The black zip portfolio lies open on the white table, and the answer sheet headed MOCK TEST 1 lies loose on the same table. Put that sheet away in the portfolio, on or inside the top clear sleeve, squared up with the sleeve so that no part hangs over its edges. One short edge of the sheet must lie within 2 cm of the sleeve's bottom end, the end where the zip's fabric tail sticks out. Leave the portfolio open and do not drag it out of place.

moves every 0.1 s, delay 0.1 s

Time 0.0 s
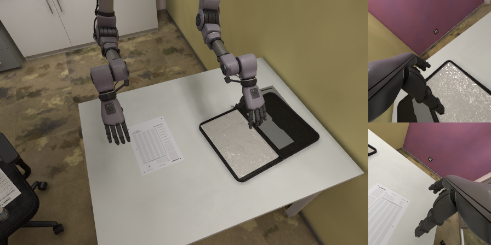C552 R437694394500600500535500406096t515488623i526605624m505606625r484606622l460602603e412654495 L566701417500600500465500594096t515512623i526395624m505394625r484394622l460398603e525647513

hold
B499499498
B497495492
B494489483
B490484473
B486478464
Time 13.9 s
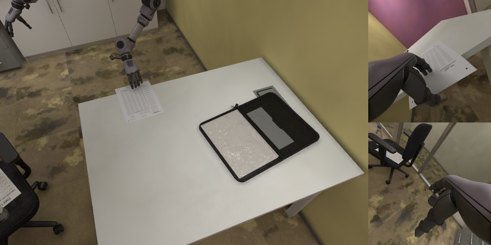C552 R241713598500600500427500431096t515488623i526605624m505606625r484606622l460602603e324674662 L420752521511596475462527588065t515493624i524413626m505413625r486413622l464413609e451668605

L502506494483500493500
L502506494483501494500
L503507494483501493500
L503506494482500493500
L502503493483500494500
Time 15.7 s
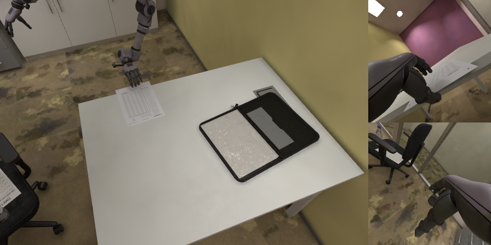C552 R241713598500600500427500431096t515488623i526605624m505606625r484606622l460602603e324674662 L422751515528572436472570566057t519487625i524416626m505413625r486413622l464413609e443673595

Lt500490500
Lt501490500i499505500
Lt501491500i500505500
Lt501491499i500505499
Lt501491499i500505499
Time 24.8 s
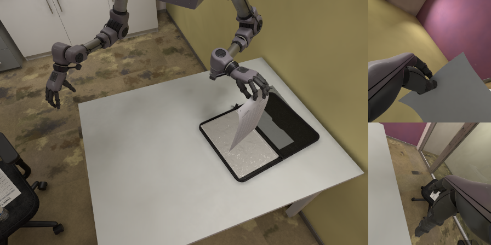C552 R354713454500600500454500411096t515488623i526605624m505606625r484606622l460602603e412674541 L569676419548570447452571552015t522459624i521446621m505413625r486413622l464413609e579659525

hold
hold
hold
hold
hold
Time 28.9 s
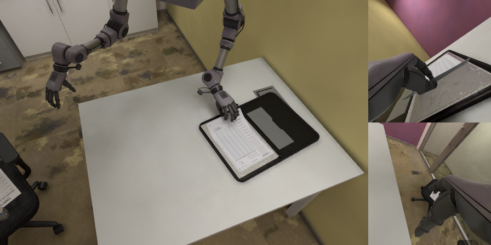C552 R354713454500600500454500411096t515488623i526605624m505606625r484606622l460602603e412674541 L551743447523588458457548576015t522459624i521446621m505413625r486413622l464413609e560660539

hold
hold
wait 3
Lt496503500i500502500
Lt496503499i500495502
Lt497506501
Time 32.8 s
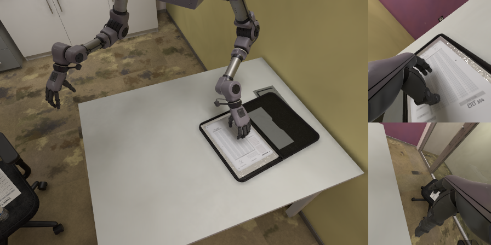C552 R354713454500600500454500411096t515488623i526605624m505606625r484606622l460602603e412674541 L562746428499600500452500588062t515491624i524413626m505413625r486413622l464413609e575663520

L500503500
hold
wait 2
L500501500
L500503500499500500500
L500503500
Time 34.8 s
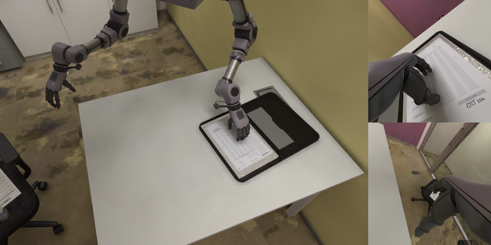C552 R354713454500600500454500411096t515488623i526605624m505606625r484606622l460602603e412674541 L562750428500600500451500587062t515491624i524413626m505413625r486413622l464413609e573665519

L497503501
L495503502
L494503502
L495503502500501500500t501500501
L496503502
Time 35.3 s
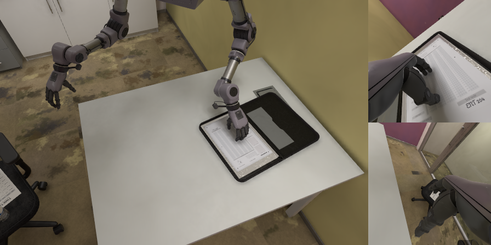C552 R354713454500600500454500411096t515488623i526605624m505606625r484606622l460602603e412674541 L560750428500600499451501587062t515491624i524413626m505413625r486413622l464413609e572665520

Lt502500501
hold
L499503501t503502500
Lt503503499
Lt503504499
Lt502503499
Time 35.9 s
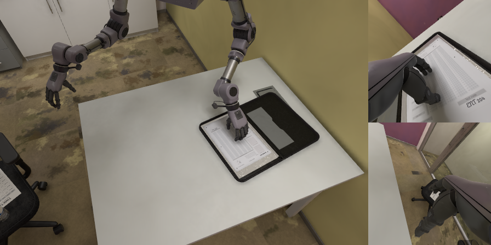C552 R355713454500600500454500411096t515488623i526605624m505606625r484606622l460602603e412674541 L560750428500600500452500588062t515490625i524413626m505413625r486413622l464413609e571665520

L499501502t498503500i500499500m500499500r500499500l500499500
L499491502t497504501i500498500m500498501
L499480501
L500467501496500498500t499501500m500499500
L499461503492500495500t500499500
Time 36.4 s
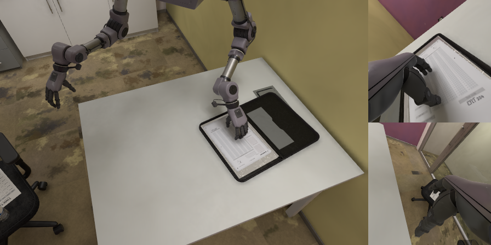C552 R354713454500600500454500411096t515488623i526605624m505606625r484606622l460602603e412674541 L559746429500600499452501588069t515495625i524412626m505412626r486412622l463412609e573664521

L497464506489500494500
L496471507487500493500
L496474507486500492500
L496476508486500492500
L496476508485500493500
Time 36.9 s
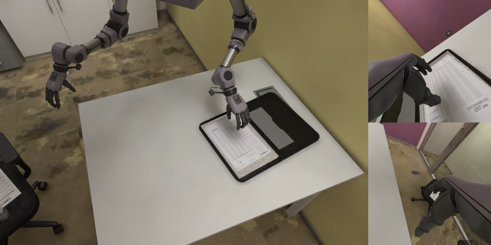C552 R354713454500600500454500411096t515488623i526605624m505606625r484606622l460602603e412674541 L559730430510598482453520586068t515494625i524412626m505412625r486412622l463412609e573659532

L496477508486500493500
L496482506488500494500
L497487504491500496500
L499493502
hold
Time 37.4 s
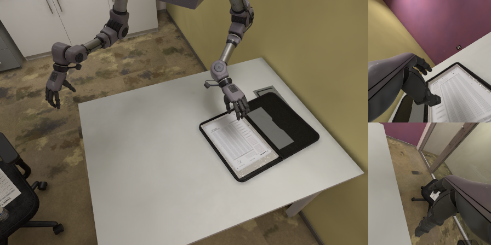C552 R354713454500600500454500411096t515488623i526605624m505606625r484606622l460602603e412674541 L557718433522589460457546578068t515494625i524412626m505412625r486412622l463412609e570656539

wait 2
Lt500496500i500502500m500502500r500501500l500499500
hold
Ll500499500
Ll500498499
hold
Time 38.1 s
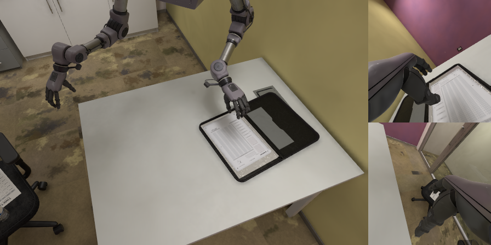C552 R354713454500600500454500411096t515488623i526605624m505606625r484606622l460602603e412674541 L557717434522588459457547577063t515491625i524413626m505413625r486413622l463411609e570656539

Ll500499500
Ll501503501
hold
Ll500501500
Ll500501500
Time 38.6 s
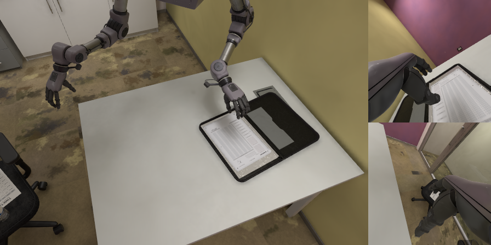C552 R354713454500600500454500411096t515488623i526605624m505606625r484606622l460602603e412674541 L557717434523588459457547577062t515491625i524413626m505413625r486413622l463412609e570656539

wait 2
L500508498503500501500
L501517496507500503500
L502527493511499506500
L503534491514499508500
L504537491516499508500
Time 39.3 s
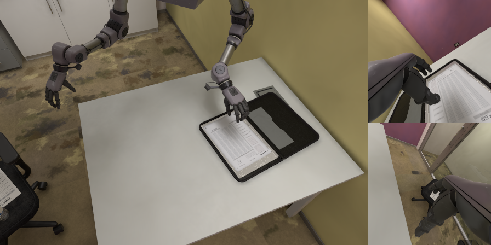C552 R354713454500600500454500411096t515488623i526605624m505606625r484606622l460602603e412674541 L558724432519593467455538581062t515491625i524413626m505413625r486413622l464413609e570658536

L504538492516499508500
L503535492514499508500
L503531493513499508500
L503524494510499506500
L502517496507499504500
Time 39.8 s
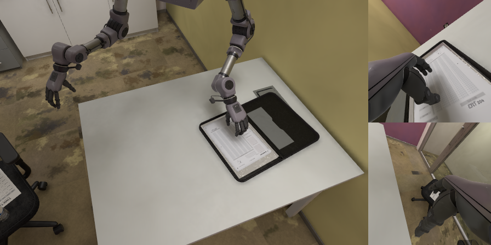C552 R354713454500600500454500411096t515488623i526605624m505606625r484606622l460602603e412674541 L559743429504600493450508586062t515491625i524413626m505413625r486413622l464413609e571664524

L501509499504500502500
L500503500502500500500
hold
hold
hold
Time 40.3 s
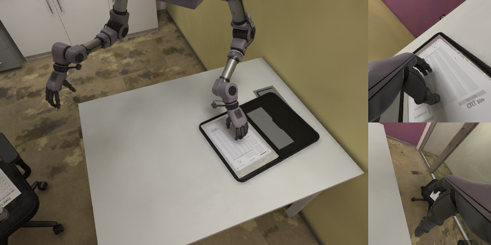C552 R354713454500600500454500411096t515488623i526605624m505606625r484606622l460602603e412674541 L559748428500600500449500586062t515491625i524413626m505413625r486413622l464413609e571666520

L500502500
L500503500
L500503500500500501500
L500503499
hold
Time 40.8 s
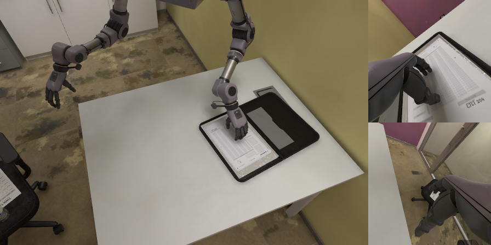C552 R354713454500600500454500411096t515488623i526605624m505606625r484606622l460602603e412674541 L559749428500600500449500586062t515491625i524413626m505413625r486413622l464413609e571666520

L500502500
L500502500
L500503500
L500500500
hold
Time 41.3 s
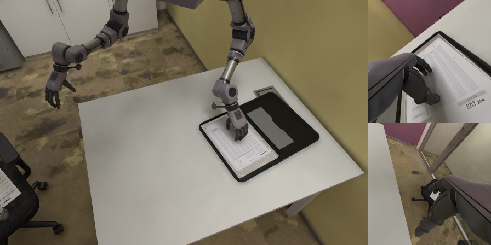C552 R354713454500600500454500411096t515488623i526605624m505606625r484606622l460602603e412674541 L559750428500600500449500586062t515491625i524414626m505414625r486413622l464413609e570666519

hold
L500500500
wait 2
L500502500
L500503500
L500503501500501500500
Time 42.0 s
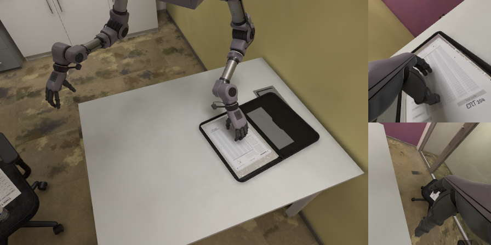C552 R354713454500600500454500411096t515488623i526605624m505606625r484606622l460602603e412674541 L559750428500600500449500586062t515491625i524414626m505414625r486413622l464413609e571666519

Lt501499500
L501503502500502500500t501499499
hold
hold
hold
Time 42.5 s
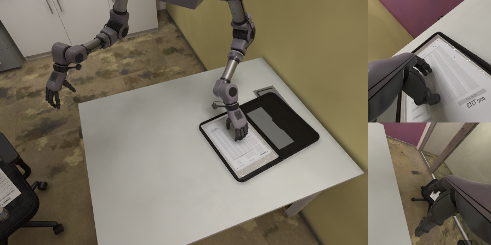C552 R354713454500600500454500411096t515488623i526605624m505606625r484606622l460602603e412674541 L560750428500600499451501587062t516491624i524414626m505414625r486413622l464413609e571666520

Lt499500501
hold
L500500502t499503501
L500492502t500506500i500498500m500498500r500499500l500499500
L500481502m500498500
L500467501496500497500t500502500i500499500l500499500
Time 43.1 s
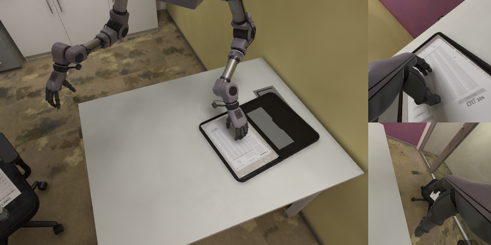C552 R354713454500600500454500411096t515488623i526605624m505606625r484606622l460602603e412674541 L560749429500600500451500587064t515493625i524413626m505413625r486413622l464413609e572665520

L499461503492500495500
L497464506488500494500
L496470507486500493500
L496474507486500492500
L496476507486500492500
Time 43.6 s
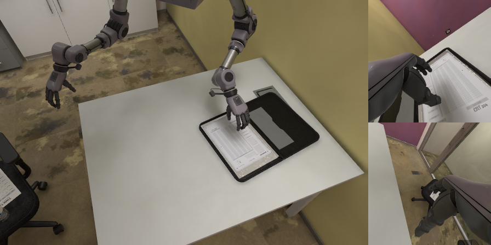C552 R354713454500600500454500411096t515488623i526605624m505606625r484606622l460602603e412674541 L559731430509598485452518586068t515495625i524412626m505412625r486412622l463412609e573660529

L496476508486500493500
L496477508486500493500
L496481506488500494500
L497487504492500496500
L499493502496501498500
